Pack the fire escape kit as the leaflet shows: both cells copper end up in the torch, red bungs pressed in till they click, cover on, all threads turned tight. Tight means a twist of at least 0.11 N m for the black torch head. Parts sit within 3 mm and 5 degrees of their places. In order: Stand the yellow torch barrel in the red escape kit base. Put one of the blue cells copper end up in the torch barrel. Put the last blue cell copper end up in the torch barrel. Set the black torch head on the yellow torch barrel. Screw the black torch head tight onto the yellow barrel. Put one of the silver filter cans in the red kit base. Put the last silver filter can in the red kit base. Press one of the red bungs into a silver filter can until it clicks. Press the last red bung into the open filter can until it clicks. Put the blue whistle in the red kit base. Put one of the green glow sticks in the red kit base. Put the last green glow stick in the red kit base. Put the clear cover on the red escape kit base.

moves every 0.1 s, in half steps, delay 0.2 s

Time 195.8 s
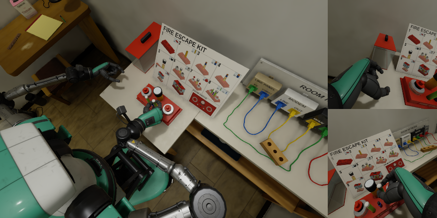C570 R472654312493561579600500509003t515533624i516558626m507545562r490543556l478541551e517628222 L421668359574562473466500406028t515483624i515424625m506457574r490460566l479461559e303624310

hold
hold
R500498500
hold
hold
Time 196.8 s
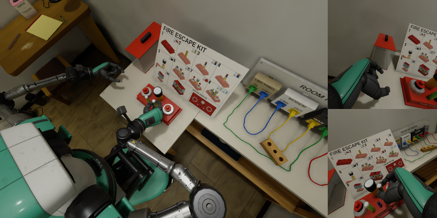C570 R472655312493561579600499509003t515533624i516558626m507545562r490543556l478541551e517629222 L421668359574562473466500406028t515483624i515424625m506457574r490460566l479461559e303624310

R499518499
R500512500
R500510500
R500510500
hold
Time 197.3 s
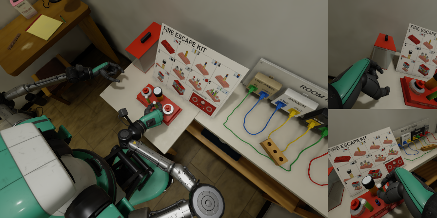C570 R472659312494561579600498509003t515533624i516558626m507545562r490543556l478541551e517632222 L421668359574562473466500406028t515483624i515424625m506457574r490460566l479461559e303624310

hold
hold
hold
R500512500e501498501
R500524500
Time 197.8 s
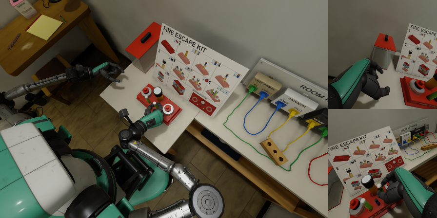C570 R472660312494561579600498509003t515533624i516558626m507545562r490543556l478541551e517632222 L421668359574562473466500406028t515483624i515424625m506457574r490460566l479461559e303624310

R500528500
R500524500t501506499i501494498e497524497
R499516499t500502499i500498499
Rt500499500i500501500
Rt500499500i500501500
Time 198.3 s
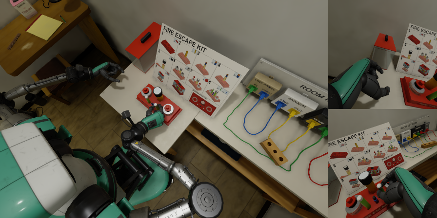C570 R472666312494561579600498509004t515533624i516558626m507545562r490543556l478541551e517635222 L421667359574562473466500406028t515483624i515424625m506457574r490460566l479461559e303624310

R500500500t500498500i500502500
Rt500498500i499502500
Rt500495500i499507500m500500502r500499501l500499501
Rr500499502l500499504
Ri500505500m499500505r500498506l500499503
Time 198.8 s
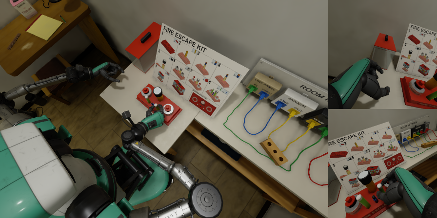C570 R472666312494561579600498509009t515529624i515562626m507545563r490542556l478541551e517636222 L421668359574562473466500406028t515483624i515424625m506457574r490460566l479461559e303624310

Rt500499500m499499508r500499504l501499506
Rl501499504
Rm500501504r500500502l501499504
Rm500500502
Rm500500502r500500502
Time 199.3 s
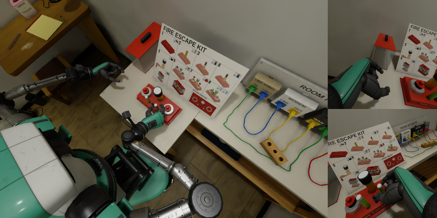C570 R472666312494561579600498509014t515526624i515568626m506544571r490541562l478539558e517636222 L421668359574562473466500406028t515483624i515424625m506457574r490460566l479461559e303624310

Rr500500502
Rm500500502r500500502
Rr500500502
Rr500500502
Lt500503501i501495501m500500504
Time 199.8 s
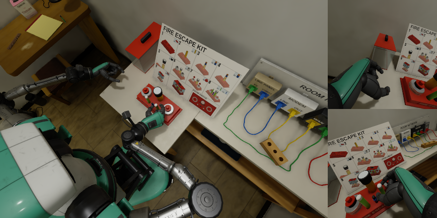C570 R472666312494561579600498509014t515526624i515568626m506544574r490540565l479539559e517636222 L421668359574562473466500406028t515483624i515424625m506457574r490460566l479461559e303624310

Lt500512502i503489502m499498521
Lt500522501i504478501m498478542
Lt500522499i505480499m500445544
Lt500517497i506485497m501447527
Li504492498m502463508
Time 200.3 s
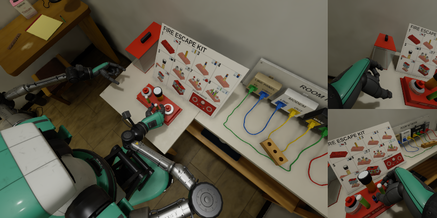C570 R472666312494561579600498509014t515526624i515568626m506544574r490540566l479539559e517636222 L421668359574562473466500406071t515503625i519402626m504434618r490460566l479461559e303624310

Lm501483500
Li501497499m500492499
R500496497 L501496501500498500500t500498501i501504501m500501499
R500476486 L508480509498490504500t500492501i500510501m500510499
R503456477499498501500t500498500i500502500 L518460519497482508500t500487502i500514501m500511500
